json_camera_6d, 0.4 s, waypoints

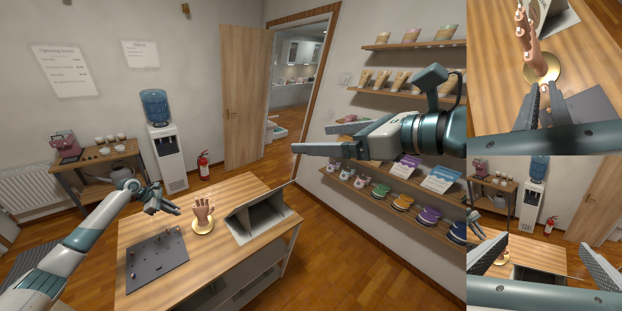R 211 -44 403, -45 -5 89, 83 -38 40, 128. L -283 280 784, 53 59 61, 25 57 -78, 17. Base. Camera 840, 0 -86 -52
{"right": {"position": [0.211, -0.044, 0.403], "rotation": [-0.318, -0.922, -0.220, 0.832, -0.383, 0.402], "gripper": 0.128}, "left": {"position": [-0.283, 0.280, 0.784], "rotation": [0.810, -0.567, -0.152, 0.255, 0.573, -0.779], "gripper": 0.017}, "base": [0.000, 0.000, 0.000]}

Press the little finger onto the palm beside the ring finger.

{"right": {"position": [0.212, -0.044, 0.403], "rotation": [-0.318, -0.922, -0.222, 0.831, -0.383, 0.402], "gripper": 0.128}, "left": {"position": [-0.243, 0.236, 0.806], "rotation": [0.818, -0.539, -0.198, 0.196, 0.586, -0.786], "gripper": 0.000}, "base": [0.000, 0.000, 0.000]}
